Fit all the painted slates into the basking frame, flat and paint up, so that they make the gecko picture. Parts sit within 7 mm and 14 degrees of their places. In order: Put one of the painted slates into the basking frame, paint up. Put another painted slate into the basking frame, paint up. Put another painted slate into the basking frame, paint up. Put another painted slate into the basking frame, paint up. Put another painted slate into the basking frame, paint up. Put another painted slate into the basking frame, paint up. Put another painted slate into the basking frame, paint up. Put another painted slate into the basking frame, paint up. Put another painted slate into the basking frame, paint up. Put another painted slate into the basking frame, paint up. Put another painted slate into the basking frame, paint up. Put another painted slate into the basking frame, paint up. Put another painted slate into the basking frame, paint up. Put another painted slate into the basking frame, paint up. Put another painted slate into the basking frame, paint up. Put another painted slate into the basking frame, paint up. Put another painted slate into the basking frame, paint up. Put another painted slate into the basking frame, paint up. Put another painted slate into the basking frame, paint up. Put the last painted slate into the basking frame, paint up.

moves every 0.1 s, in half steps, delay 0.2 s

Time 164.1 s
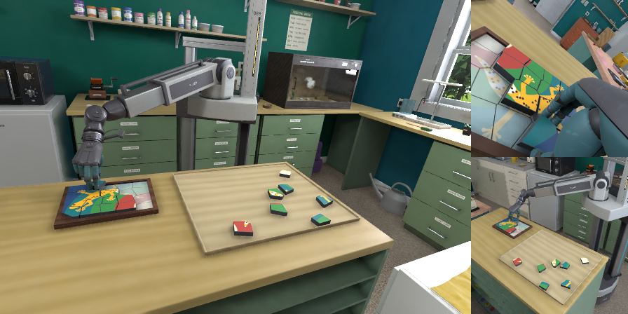C522 R393611441501599486521487403039t515518622i524572623m506571622r492529565l483531557e399560492

hold
hold
R499500498499498498500t501511498i500493499m500496499
R499500498499494498500t500505500i500497500m500498500r500500499
Rt500499500i499500500m500501500r499500500l499500500
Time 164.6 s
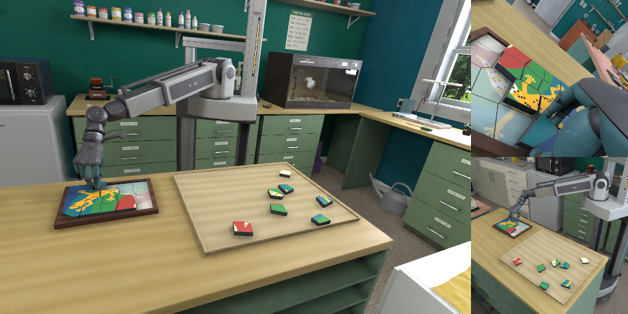C522 R394612441501599486521486403039t515517622i523572623m506570622r492529565l483531557e399560493

Ri499501500r499500500l499500500
Ri500501500m500501500r500500499l501500500
Rt500500499i500501500m500501500r501500500l501500500
R501498497t500498500i500503500m500504500r500500502l501500502
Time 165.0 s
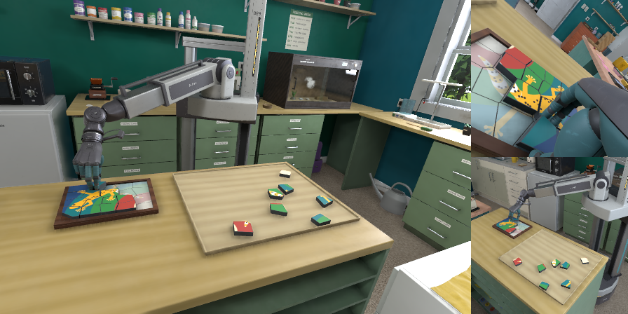C522 R393612441502599485523485404042t515516622i523573623m507571622r492529565l482531556e398561493

R502494499t500495500i500508500m500509501r499501505l500499505
R506478499503498501500t500494501i500509500m500511501r499501505l500500506
R516462500508496502500t500497500l499501510
R548466501513486502500r500501503
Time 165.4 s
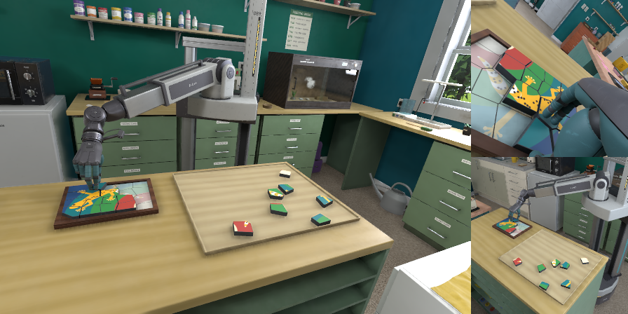C522 R394611441502599485523485404048t515514622i523577623m507576622r492529567l483530558e398560493

R582480504515476503500r500501503
R603492506518470504500r500501503l500502505
R610496507515468503500r500501503l501501502
R613500508508466502500r500501503l501501502
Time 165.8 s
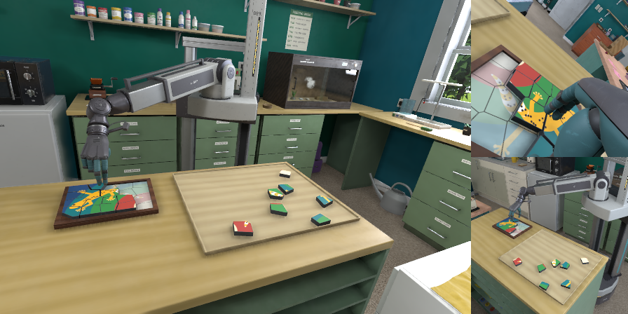C522 R403605442501600493533493406058t515511622i523583623m507584623r492530573l482531567e405553490

R615500511503464501500l501501502
R615500511502464499500
R614500509501466497500
R614502509501466497500
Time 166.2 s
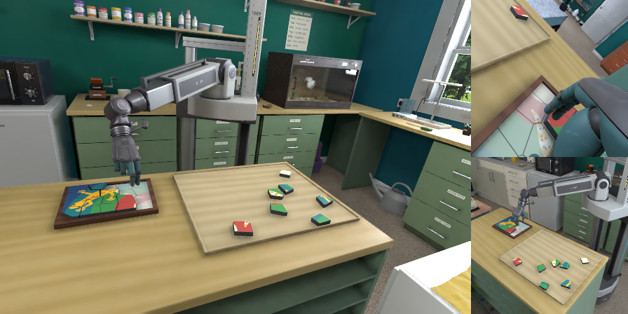C522 R426605444499600500554500416058t515511622i523583623m507584623r492532577l482532570e421550487

R614500509499466498500
R615500511499466498500
R615500511501466497500
R614500509501466497500
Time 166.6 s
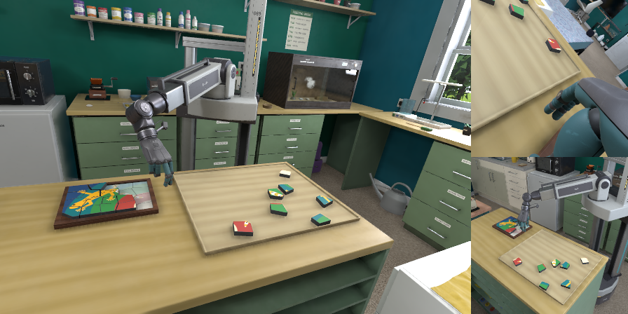C522 R450605446499600500573501432058t515511622i523583623m507584623r492532578l482532570e437550485

R614500509501464497500
R614502509499464498500
R614502509499466498500
R614500509501466497500
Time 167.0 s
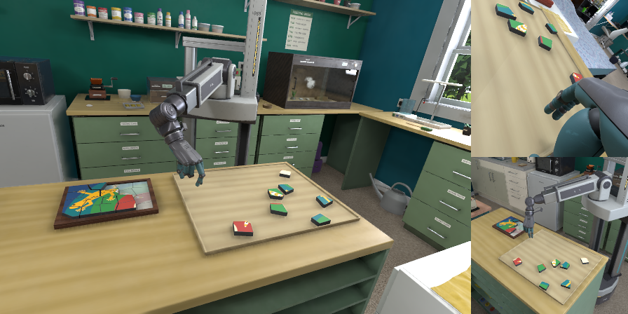C522 R474605448499600500588501452058t515511622i523583623m507584623r492532578l482532570e454550482

R614500509501466497500
R614500509501466497500
R614500509501466497500
R614500509499466498500
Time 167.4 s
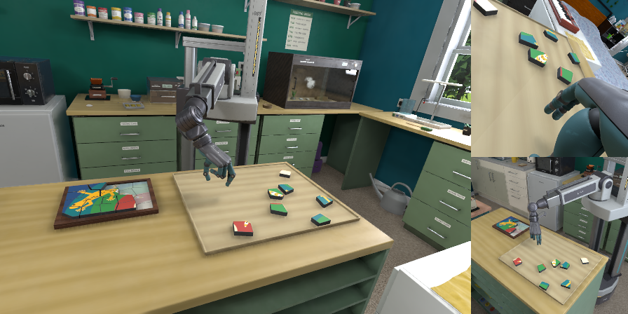C522 R498605451499600500597501475058t515511622i523584623m507584623r492532578l482532570e472550479

R613500508499466498500
R607500509501468497500
R599500506501470497500
R587502506501474497500
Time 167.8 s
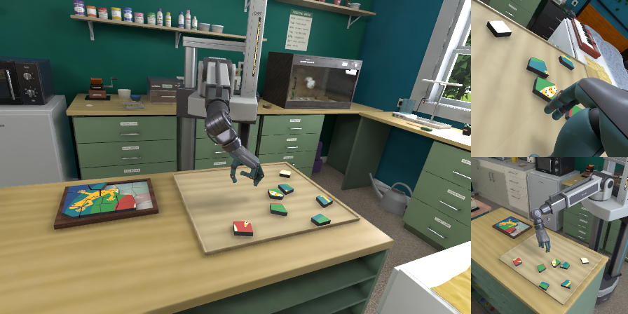C522 R522605453499600500600501499058t515511622i523584623m507584623r492532578l482532570e492550474

R575506505501478497500
R559512505500482500500
R543518504500486500500
R523522501
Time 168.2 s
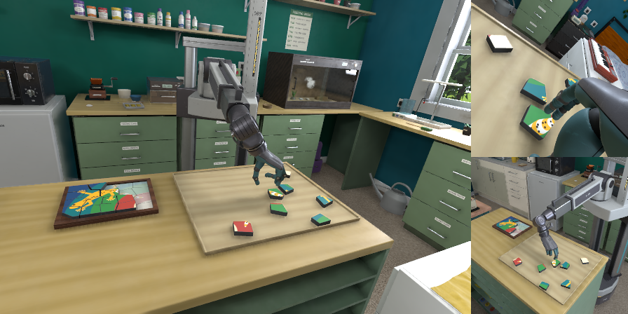C522 R541605455499600500598501518058t515511622i523584623m507584623r492532578l482532570e508551470

R509520500501498497500
R501512497
hold
R497502499
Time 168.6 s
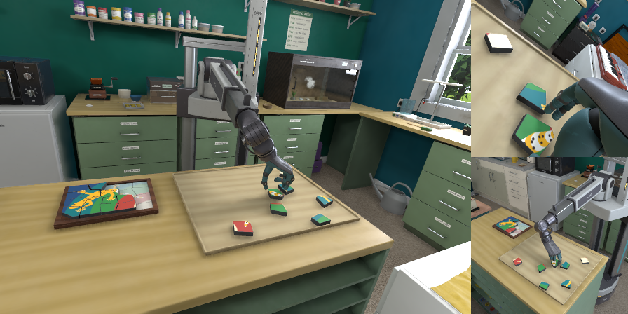C522 R547610455499600500597501525058t515511622i523584623m507584623r492532578l482532570e514554468

hold
hold
hold
R496498497
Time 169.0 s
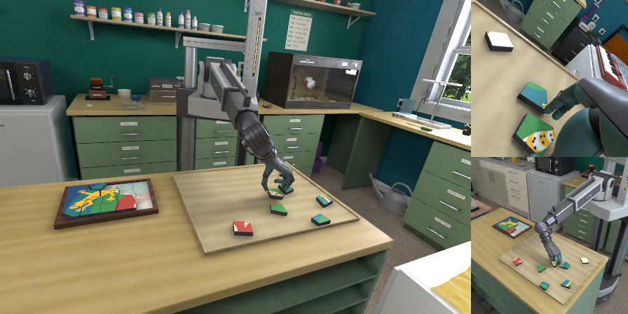C522 R547610455500600500597500525058t515511622i523584623m507584623r492532578l482532570e514555468

hold
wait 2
R499506503
R498514505
R500520504
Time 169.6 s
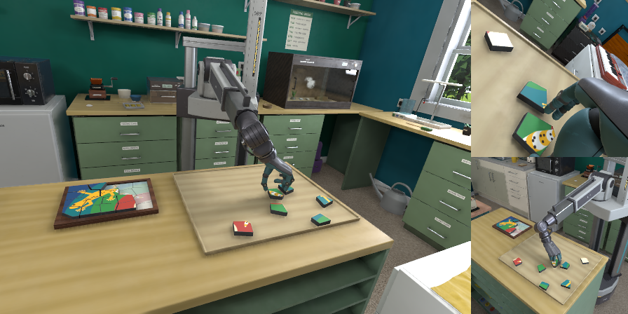C522 R547610455500600500597500525058t515511622i523584623m507584623r492532578l482532570e514555468

R498520501
R497516499
R497514499
hold
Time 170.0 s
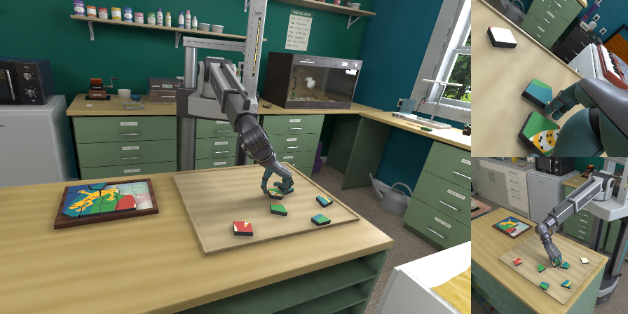C522 R547614456500600500597500525058t515511622i523584623m507584623r492532578l482532570e514558469

hold
hold
Rt500502500i501497500m500497500
Rt500506500i501494500m500493500
Rt500509500i500491500m500490500
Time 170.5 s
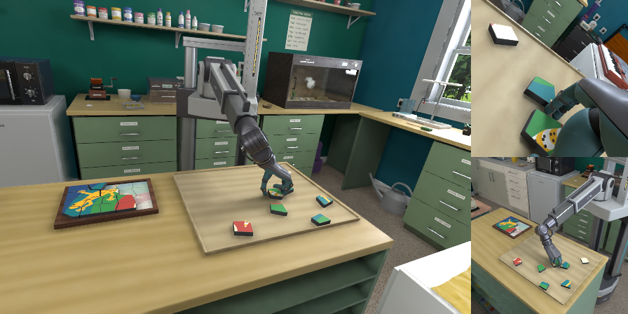C522 R547616456500600500597500525058t515511622i523583623m507584623r492532578l482532570e514560469

Rt500509500i500496500m500495500
Ri500495500m500495500
Rt500499500i500499500m500498500
Rt500503499i499496500m499495499r500499497l501499497
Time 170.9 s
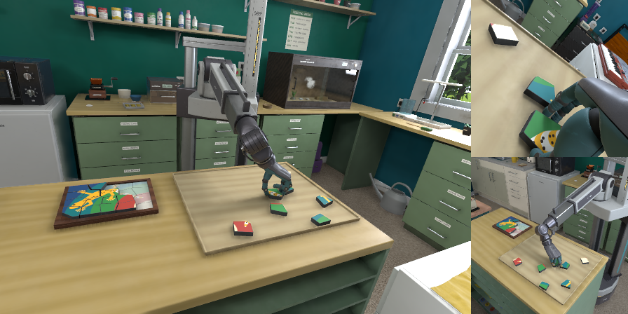C522 R547616456500600500597500525043t515518622i524576623m507577623r492532578l482532570e514560469

Rt500508498i499495499m499493498r500499496l501499496
Rm500495498r500499496l502499496
Rt500512498i500493499m500491498r500499496l502500496
Rr500499496l502500496
Rr500499496l501499496
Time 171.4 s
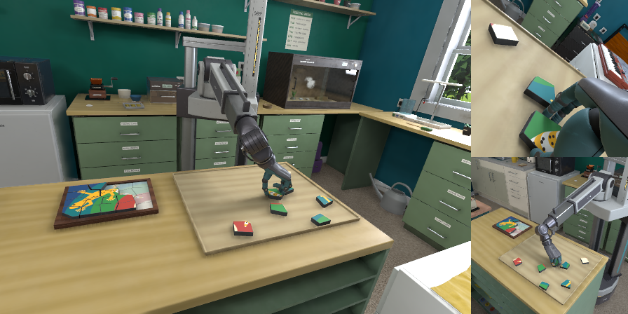C522 R547616456500600500597500525042t515518622i523573623m506575623r492531575l483531567e514560469

Rm500493499r500499496l500499496
Rt501513498r500499496l500499496
Rr500499496
Rr500499496l501501498
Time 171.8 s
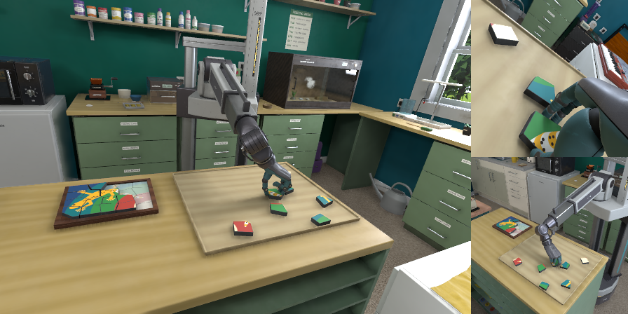C522 R547616456500600500597500525041t515517622i524572623m506574623r492530570l483530561e514560469

R497488499r500500496
R497466499
R479446495500498500500
R447440490500496500500m500492498r499500497l500500499
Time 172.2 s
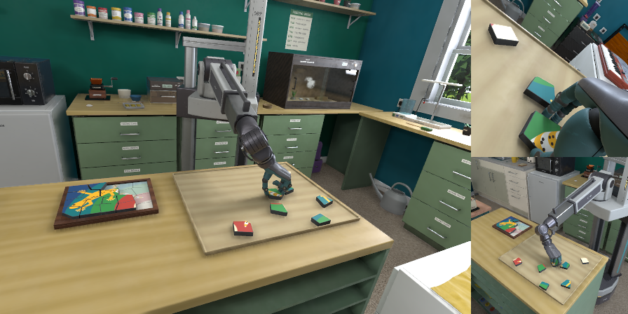C522 R547615456500600500597500525041t515517622i524573623m507574623r492529566l484531558e514559469

R416452486500494500500
R396472483500494500500
R387490484500492500500
R384498483500492500500
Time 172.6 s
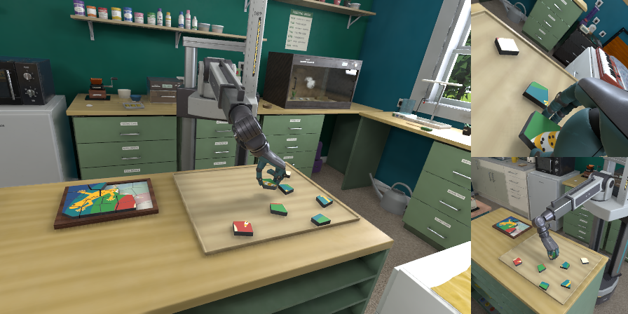C522 R538604455500600500596500527041t515517622i524573623m507574623r492529564l483531556e506550468

R383500481501492502500
R383500481501492502500
R384500483501492502500
R384500483501492502500
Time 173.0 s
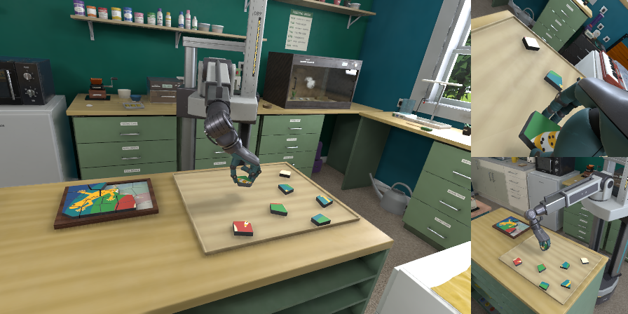C522 R514603451500600499595500532041t515517622i524573623m507574623r492529564l483531556e487549464

R383500481501492502500
R383500481501492502500
R384502483500492500500
R384502483500492500500
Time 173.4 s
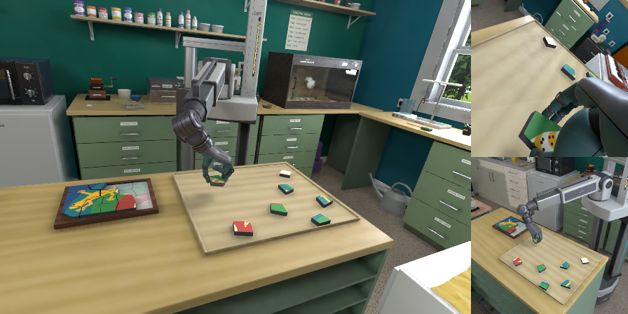C522 R490603448500600500593500537041t515517622i524573623m507574623r492529564l483531556e468549459

R383500481501492502500
R383500481501492502500
R384502483498492505500
R386502482495492512500
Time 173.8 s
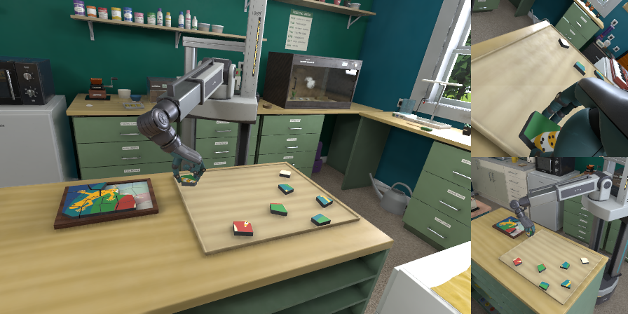C522 R467603445501600500591500542041t515517622i524573623m507574623r492529564l483531556e448549454

R391500483493494517500
R399500486492494518500
R409500487490494519500
R419502489490494519500
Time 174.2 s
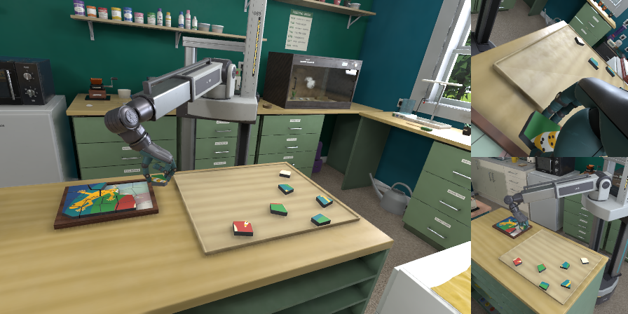C522 R443603442495600497588506547041t515517622i524572623m507574623r492529564l483531556e431548451

R433506488492494515500
R445512491493496513500
R464516492494498510500
R482520496497498506500
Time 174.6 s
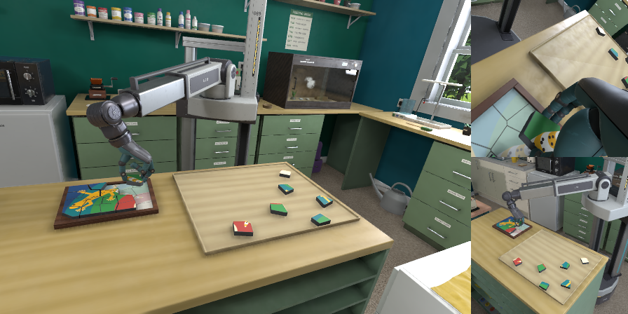C522 R425603440483598490585519549041t515517622i524573623m507574623r492529564l483531556e421546451

R493516499498498505500
R497508499499500503500
hold
hold
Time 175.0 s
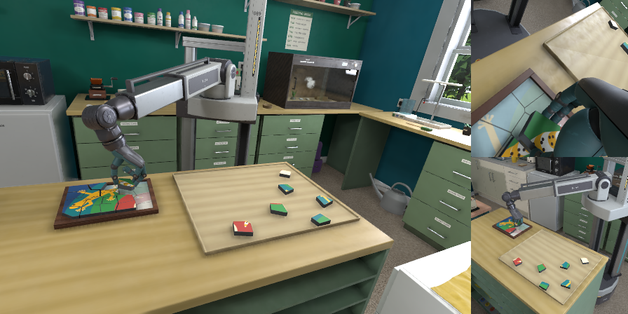C522 R420607439479597487583525550041t515517622i524573623m507574623r492529564l483531556e419549451

hold
hold
R502500499
R503500501
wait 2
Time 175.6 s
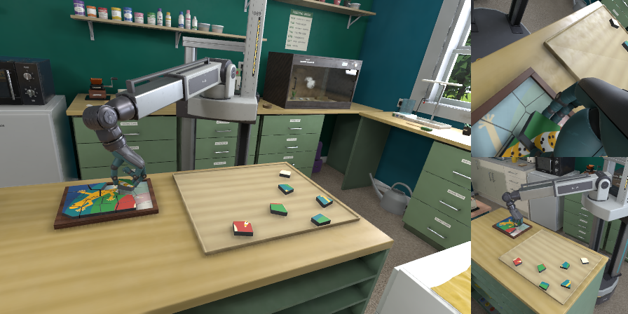C522 R420607439478597487583525550041t515517622i524573623m507574623r492529564l483531556e420549451

hold
R500502500
R503502505501498497500
R504504507500496496500
R503508505500496496500
R501510502
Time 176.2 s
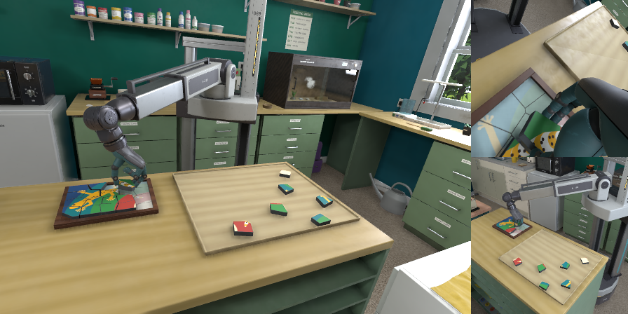C522 R421608439479597487583525550041t515517622i524573623m507574623r492529564l483531556e420549451

R500512500
R500512500
R500512500
R499510498
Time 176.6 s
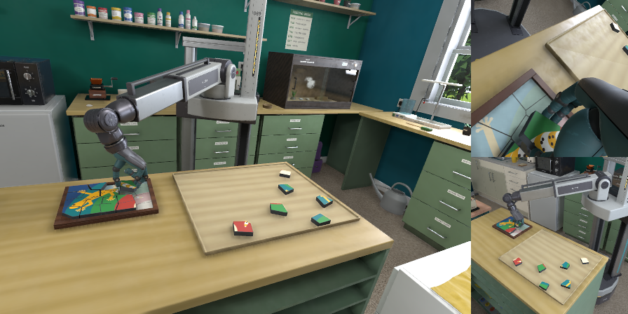C522 R421609440481597487582523552041t515517622i524573623m507574623r492529564l483531556e420551452

R499510498t502513497m499491497l501500501
R498508496
R494506494
hold
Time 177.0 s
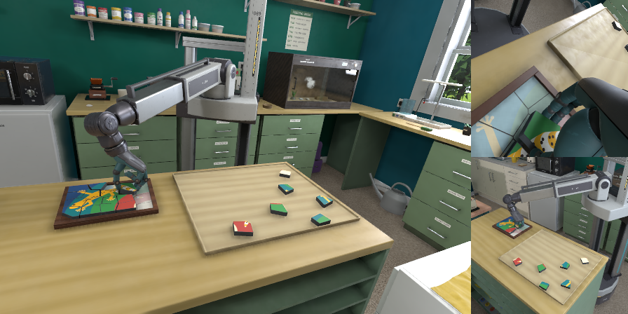C522 R421612440481597487582523552041t516517622i524572623m507574623r492529564l483531556e419553452

R496500497
hold
Rt500512498i499495500m500493498
R500500500t500511498m500494498r500500499l500500501
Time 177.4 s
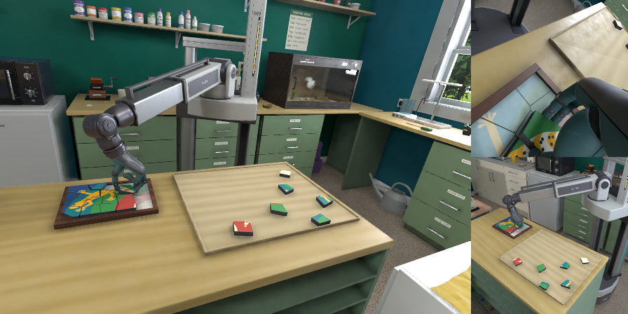C522 R420613439481597487582523552041t517517622i524572623m506574623r492529564l483531556e419554451

R500502500500498500500t500504500i500498500m500497500
Rt500499500i500500499m499500500r499500500l501500500
R500502500500498500500i500501500m500501500r499500500l501500500
Ri500501500r500500499
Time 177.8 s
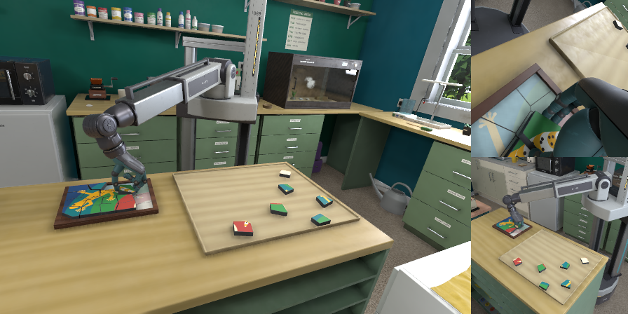C522 R420613439481597486582523552042t516517622i524573623m506574623r492529564l483531556e419554451

Rt500499500i500501500m500501500r500500499
R499498498t500498500i500504500m500504500r500500503l500500502
Rt499495500i500508500m500507500l500500508
R500496500t499495500i500508500m500508500r500501508l500500506
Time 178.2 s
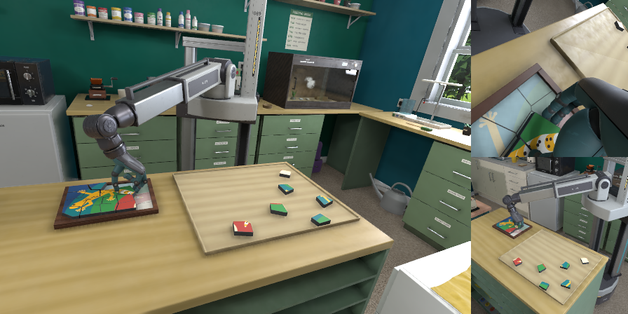C522 R420613439481597486582523553044t516515622i524574623m506575623r492529564l483531556e419554451

R503480501502498499500t499498500i500506500l500501509
R511462503504498495500l500501505
R537462514508494489500r500501503
R570476528512490484500r500501503l500501502
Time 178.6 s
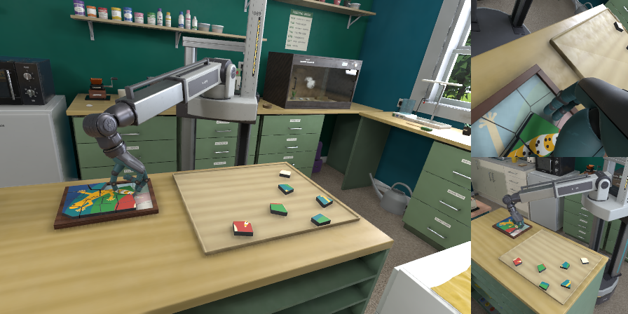C522 R420611439481597487582523553058t516510622i524583623m506583623r492529572l483531563e419553451

R593490539516486483500r500501503l500501502
R601498541517486482500r500501503l500501502
R605500544514486484500l500500504
R605500544510484490500
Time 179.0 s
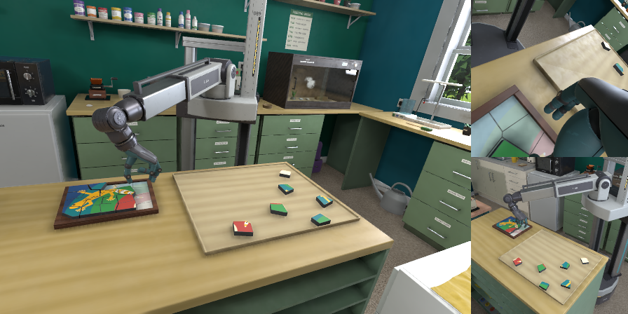C522 R433606445491599493579511560058t515511622i524584623m506584623r492530576l482532567e427550452

R606500545506484494500l500500502
R608500544503486496500
R609500546501486497500
R609500546500484500500
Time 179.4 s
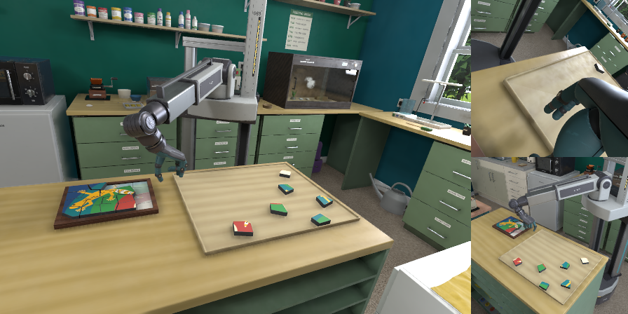C522 R456606454499600500573501569058t515511622i524584623m506584623r492531578l482532570e445552456

R606502545500484500500
R605502544501486497500
R605500544501486497500
R606500545501486497500
